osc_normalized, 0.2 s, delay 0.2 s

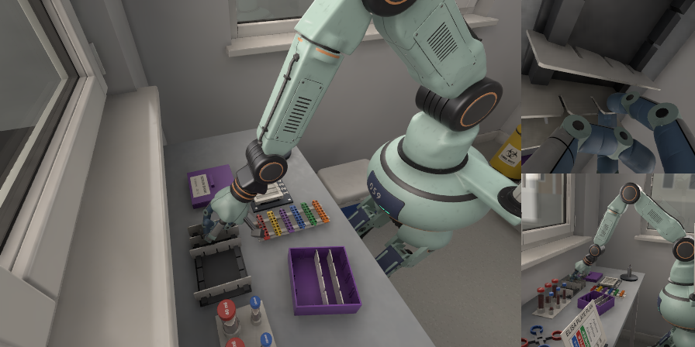R 571 -13 42, 58 -2 -82, 82 -2 58, 14, tips 0 28 101, 7 4 146, -7 4 146. Base. Camera 565 369 595, -23 -68 -69, -95 32 -1

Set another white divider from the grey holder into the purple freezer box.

[0.000, -0.002, 0.169, 0.000, -0.010, 0.021, 1.00, 0.000, 0.000, 0.000, 0.000, 0.000, 0.000, 0.000, 0.000, 0.000, 0.000, 0.000, 0.000]
